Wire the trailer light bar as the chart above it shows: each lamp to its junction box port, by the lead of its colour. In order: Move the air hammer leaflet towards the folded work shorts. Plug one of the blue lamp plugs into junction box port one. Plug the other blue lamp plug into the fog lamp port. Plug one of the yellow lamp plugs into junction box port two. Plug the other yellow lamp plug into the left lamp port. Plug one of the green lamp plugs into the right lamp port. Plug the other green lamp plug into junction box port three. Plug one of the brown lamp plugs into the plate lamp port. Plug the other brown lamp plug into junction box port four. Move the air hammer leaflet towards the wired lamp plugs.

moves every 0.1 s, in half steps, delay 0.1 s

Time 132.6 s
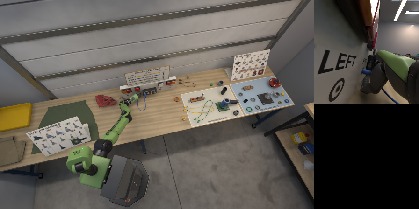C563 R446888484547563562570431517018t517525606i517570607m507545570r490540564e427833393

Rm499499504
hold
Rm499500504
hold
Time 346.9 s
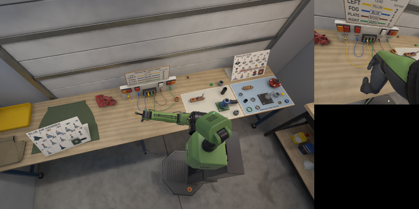C563 R461832388468593479526530592016t517525607i517569608m506544574r490540566e540805376

B516502584
B516502583
B516501580
B516501576
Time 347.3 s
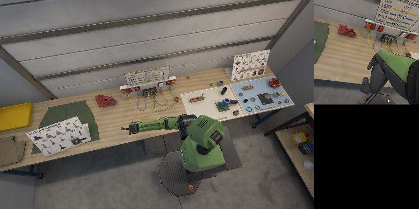C563 R436832358475593472502529596016t517525607i517569608m506544574r490540566e515805366

B514501572
B513501568
B512501561
B511501552
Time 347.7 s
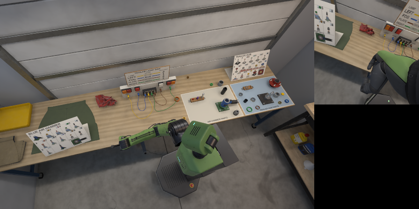C563 R420832327481593467482529594016t517525607i517569608m506544574r490540566e496805352

B509501543
R501500502 B506501534
B504501525
B503501515
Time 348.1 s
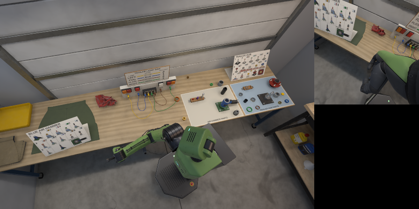C563 R414832307486593465470529591016t517525607i517569608m506544574r490540566e486805342

B502501505
R500500500 B505500497
B513500490
B522500483
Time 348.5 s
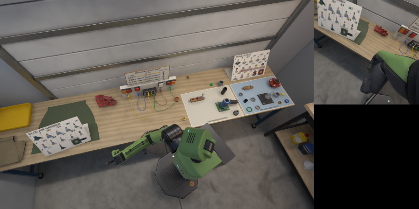C563 R413832303486593465467529590016t517525607i517569608m506544574r490540566e484805339

B530500476
R495502498 B537499469
B545499463
B551498460
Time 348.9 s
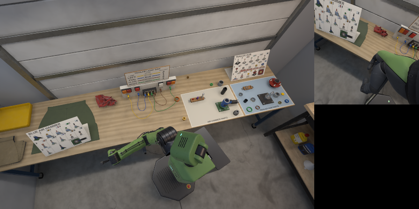C563 R404832305484593466472529592016t517525607i517569608m506544574r490540566e477805337

B557498456
R497502499 B562497452
B567497449
R498502501500502500500 B570496447
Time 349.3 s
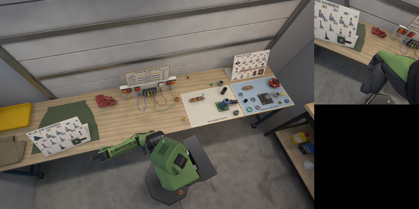C563 R386832312480593468484529594016t517525607i517569608m506544574r490540566e462805335

B572496446
B573496446
B573496447
B573496447
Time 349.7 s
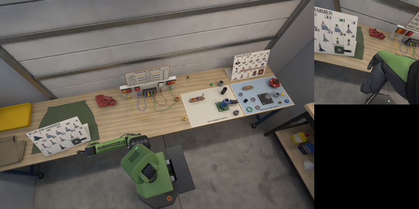C563 R364832323475593472499529596016t517525607i517569608m506544574r490540566e443805334

B571496449
B568496451
B564497454
B560497458
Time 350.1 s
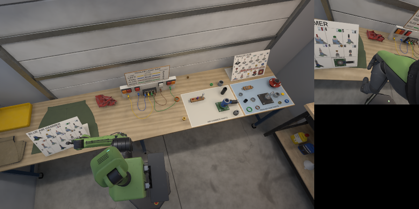C563 R344833338471593476514529595016t517525607i517569608m506544574r490540566e424805336

B555497461
B549498465
B542498472
R503498499 B534498476
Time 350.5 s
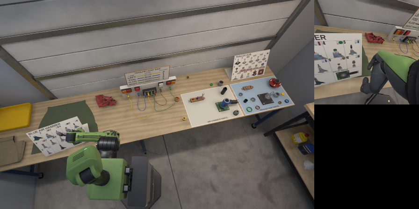C563 R330833351469593479526529592016t517525607i517569608m506544574r490540566e410805340

B526499482
R504498497500498500500 B518499489
B510499494
R501498498
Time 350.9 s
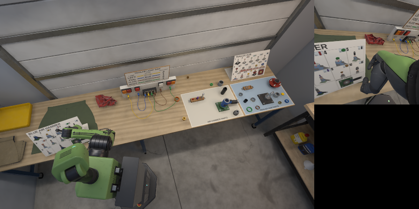C563 R324833358468593481530529591016t517525607i517569608m506544574r490540566e402805342

hold
hold
hold
hold
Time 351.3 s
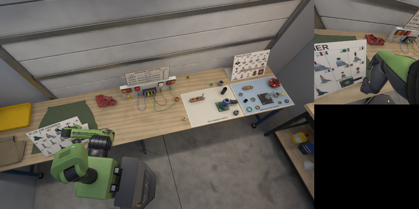C563 R323832358468593481530529591016t517525607i517569608m506544574r490540566e401805342

hold
hold
hold
R471488512500492491500 B500500500
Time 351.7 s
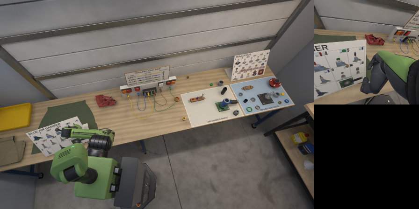C563 R323832358468593481530529591016t517525607i517569608m506544574r490540566e402805342

R441474524497484483500
R415466531497474480500
R405466532496468482500
R400466534495462488500
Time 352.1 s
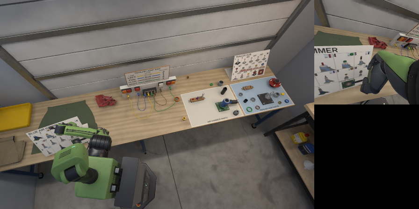C563 R314828362479595477523528593016t517525607i517569608m506544574r490540566e388801343

R402466533496460494500
R402472533498456499500
R403478531501456503500
R409486528504458506500
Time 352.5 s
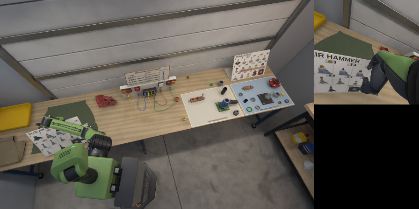C563 R293822369493595470498530595016t517525607i517569608m506544574r490540566e367789344

R420492524504462509500
R436500519506468510500
R452504516508474511500
R473504509
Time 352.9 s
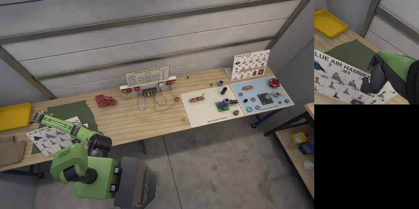C563 R276820374498596471470527591016t517525607i517569608m506544574r490540566e356777344

R489502503503496504500
hold
hold
hold
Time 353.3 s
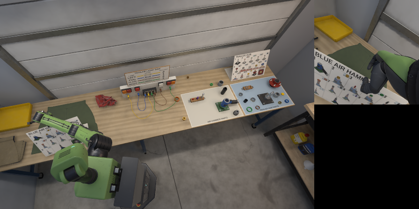C563 R273820376497596473464524590016t517525607i517569608m506544574r490540566e354776343

Rt501498504i499504506m500500504r500499501
Rt501488513i499515515m500502519r500498513
Rt500475517i502528516m498523541r499507537
Rt499469512i504530509m498554545r497544553
Rt499476504i505517502m499553529r498561541
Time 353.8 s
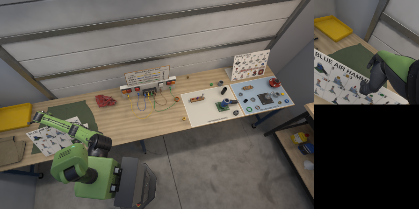C563 R273820376496596473464524590038t518513619i516586623m505547596r490538582e354776343

Rt499488500i503506500m500539509r499552517
Rt499494499i501503499m500518500r500524501
Rr500513498
hold
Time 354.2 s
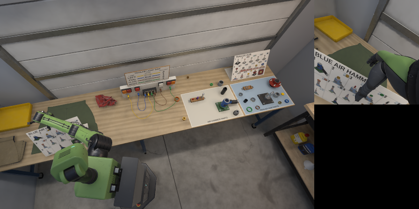C563 R273820376496596473464524590096t516490624i521603625m504601626r488597623e354776343

R499502502500500500500t499507501i500490501m500493500r500496499
R495510504t499516501i500484501m500488500r500489499
R492518507498500499500t500515501i500485501m500488500r500489500
R491524509496502498500t500512500i500488500m500488500r500489500
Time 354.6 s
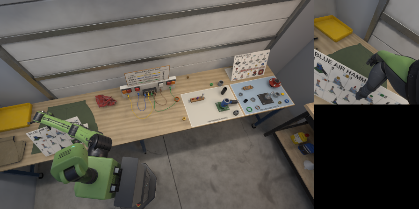C563 R272821376496596473464524590087t515495624i521596625m504600625r488598622e354775343

R492530507t500512500i500489500m500488500r500488500
R496534500498502499500t500507500i500495500m500488500r500489500
R503540490498500499500t500505500i500496500m500495500r500495500
R506540483498500499500t500500499i500499500m500500499r500497500
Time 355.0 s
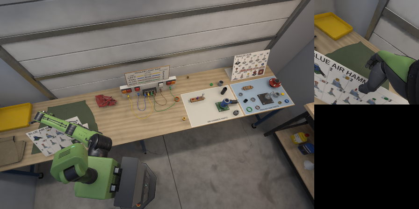C563 R271826377497596471465527590060t515509624i521582625m504586625r488585622e351772343

R508540480t500507500i500495500m500499500
R508538480498500499500t500501500i500499500m500499500
R508530484t500508500i500495500m500496500
R505514491t500498500i500502500m500498500
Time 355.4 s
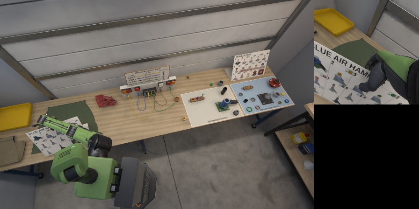C563 R272836373498595469465528589051t515515624i521579625m504582625r488581622e352775341

Rt500498500
hold
Rt500504500i500495500m500495500r500495500
Ri500495500
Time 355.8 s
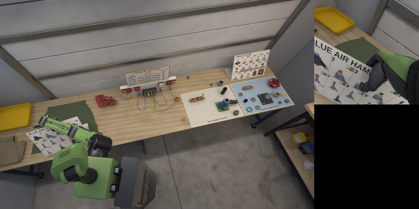C563 R273838372498595469465529589051t515514624i521580625m504580625r488581622e353776341

Ri500495500m500495500r500495500
Rt500504500i500495500m500495500r500495500
Rt500504500i500495500m500495500r500495500
Ri500495500m500495500r500495500
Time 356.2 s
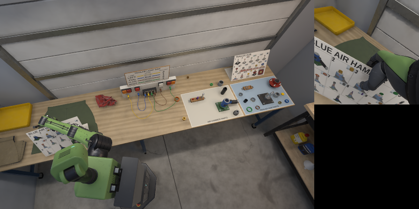C563 R273838372498595469465529589040t515519624i521574625m504574625r488575622e353776341

Rt500504500i500495500m500495500r500495500
Rt500504500i500495500m500495500r500495500
Rt500504500i500495500m500495500r500495500
Rt500504500i500495500m500495500r500495500
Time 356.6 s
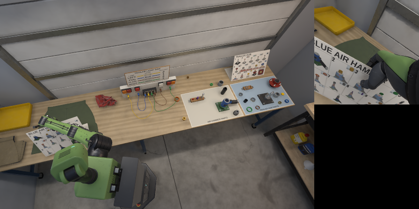C563 R273838372498595469465529589029t515523624i521567626m504568625r488568622e353776341

Rt500504500i500495500m500495500r500495500
Rt500504500i500494500m500495500r500495500
Rt500505500i500494500m500495500r500495500
Rt500505500i500494500m500495500r500495500
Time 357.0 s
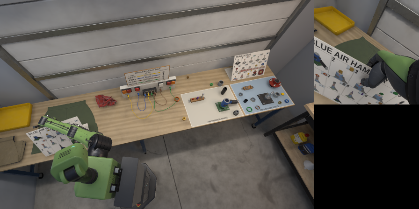C563 R273838372498595469465529589018t515528624i521561626m504561625r488562622e353776341

Rt500505500i500494500m500495500r500495500
Rt499505500i500494500m500495500r500495500
Rt499505500i500495500m500495500r500495500
Rt500502499i500498499m500499499r500493500
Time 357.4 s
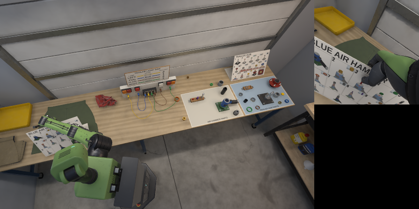C563 R273838372498595469465529589007t515533625i521554626m504555625r488556622e353776341

Rt501511496i500494497m500498498r500494500
Rt502521491i499488494m500496497
Rt504533484i499484491m501493496
hold
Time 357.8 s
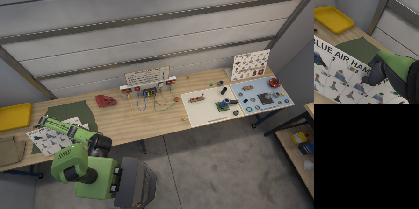C563 R273838372498595468465529589001t515535624i521549625m504552624r488549622e353776341

Rt504532485i499484491m501494498r501494497
Rt504529486i499482491m500492497r501492496
R502498496t504528487i499481491
R502496492500502500500
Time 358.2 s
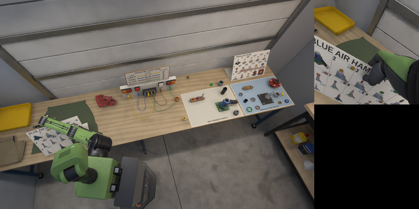C563 R273838372498595468465529589000t515539623i521551625m505551624r487551623e352776341

R505492487
R506488483
R510486476500500500500
R511482470
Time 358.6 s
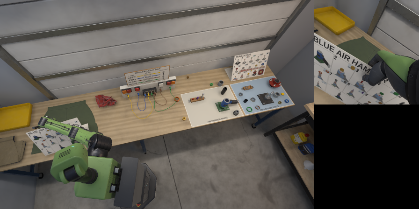C563 R273837370498595468465529589000t515538623i521550625m504550624r487549622e354779340

R514480464498500499500
R515478458496500498500
R517478455496500498500
R517476453495500497500
